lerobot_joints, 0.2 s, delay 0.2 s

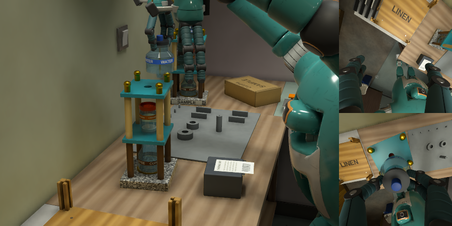R joints 141 62 -99 71 -56 106 -16, 494 -227 432, 0 -2 -100, -60 -80 1, 46, tips 0 -32 145, 12 31 146, -12 31 146. L joints 138 56 -85 62 -61 115 -48, 492 187 468, 0 0 -100, 0 -100 0, 126, tips 0 75 145, 12 -74 147, -12 -74 147. Torso joints 462. Base. Camera 671 1088 703, -14 -93 -34, -99 16 -1
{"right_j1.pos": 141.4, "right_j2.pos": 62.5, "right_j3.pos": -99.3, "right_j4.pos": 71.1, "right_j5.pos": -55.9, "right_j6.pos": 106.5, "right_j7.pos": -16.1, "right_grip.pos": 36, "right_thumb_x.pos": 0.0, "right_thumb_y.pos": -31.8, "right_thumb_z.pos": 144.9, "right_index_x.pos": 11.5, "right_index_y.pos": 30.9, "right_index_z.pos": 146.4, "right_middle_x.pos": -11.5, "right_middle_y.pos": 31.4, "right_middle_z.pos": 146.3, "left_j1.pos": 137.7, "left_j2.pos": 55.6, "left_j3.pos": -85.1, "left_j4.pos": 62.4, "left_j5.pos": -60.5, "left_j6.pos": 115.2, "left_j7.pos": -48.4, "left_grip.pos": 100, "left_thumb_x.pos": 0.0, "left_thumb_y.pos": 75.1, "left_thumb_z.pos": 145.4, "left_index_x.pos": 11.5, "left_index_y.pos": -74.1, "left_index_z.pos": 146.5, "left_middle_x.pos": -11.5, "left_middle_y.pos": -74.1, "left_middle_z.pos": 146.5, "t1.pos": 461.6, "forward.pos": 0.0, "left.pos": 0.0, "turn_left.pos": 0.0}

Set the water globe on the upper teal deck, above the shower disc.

{"right_j1.pos": 137.8, "right_j2.pos": 59.3, "right_j3.pos": -99.5, "right_j4.pos": 63.8, "right_j5.pos": -58.1, "right_j6.pos": 105.8, "right_j7.pos": -21.1, "right_grip.pos": 24, "right_thumb_x.pos": 0.0, "right_thumb_y.pos": -7.4, "right_thumb_z.pos": 137.1, "right_index_x.pos": 11.5, "right_index_y.pos": 12.0, "right_index_z.pos": 141.4, "right_middle_x.pos": -11.5, "right_middle_y.pos": 12.5, "right_middle_z.pos": 141.4, "left_j1.pos": 137.7, "left_j2.pos": 55.6, "left_j3.pos": -85.1, "left_j4.pos": 62.6, "left_j5.pos": -60.5, "left_j6.pos": 115.2, "left_j7.pos": -48.3, "left_grip.pos": 100, "left_thumb_x.pos": 0.0, "left_thumb_y.pos": 75.1, "left_thumb_z.pos": 145.4, "left_index_x.pos": 11.5, "left_index_y.pos": -74.1, "left_index_z.pos": 146.5, "left_middle_x.pos": -11.5, "left_middle_y.pos": -74.1, "left_middle_z.pos": 146.5, "t1.pos": 461.7, "forward.pos": -0.1, "left.pos": -0.1, "turn_left.pos": 0.0}
